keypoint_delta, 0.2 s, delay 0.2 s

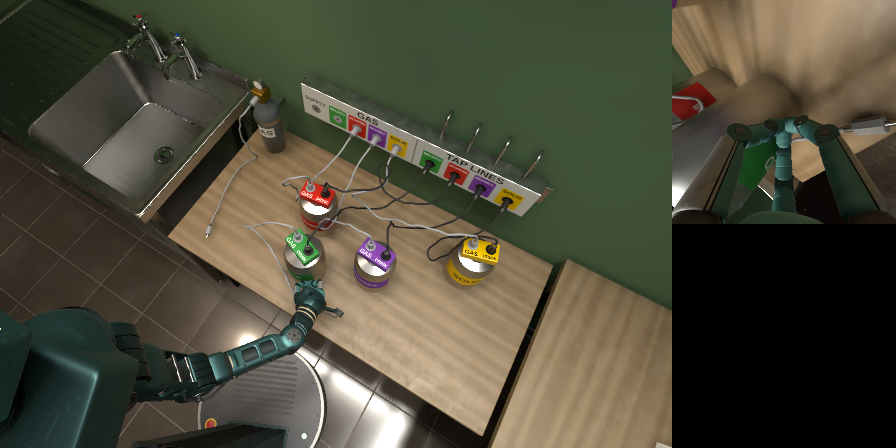R -115 1230 335, -11 75 66, -79 33 -51, 0, tips 0 -6 151, 6 4 153, -6 3 152. Base. Camera 1293, -2 91 41, 100 2 0

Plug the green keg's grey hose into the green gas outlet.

R517499516552477533448522466t500540463i454473439m545474441 B500500500
